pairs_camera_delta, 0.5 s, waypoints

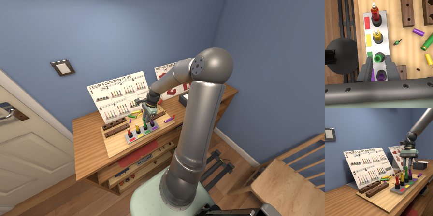R -113 78 715, -34 80 49, -53 -59 61, 25. Base. Camera 689, 0 -70 -72

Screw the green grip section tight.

position x=-7 y=+2 z=-6 rotation rx=+13.4 ry=+13.6 rz=-13.9 grip=-1 | base forward=+0 left=+1 turn_left=+0.0
